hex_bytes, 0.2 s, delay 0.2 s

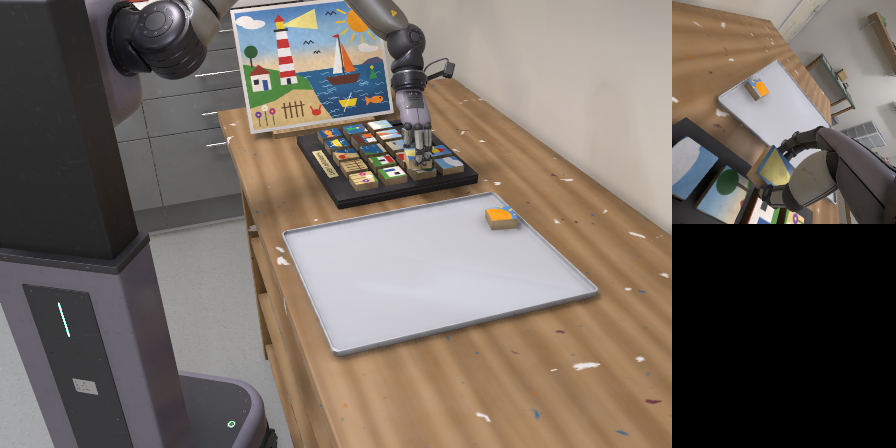R 122 530 1145, -4 100 3, 9 4 -100, 39, tips 12 13 104, 20 64 105, 6 64 105, -9 36 48. Base. Camera 610, -3 51 86, 100 5 0

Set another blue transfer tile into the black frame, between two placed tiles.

8E46F48047E97B1488B418007D980F80182080D80981680C800800800800800800
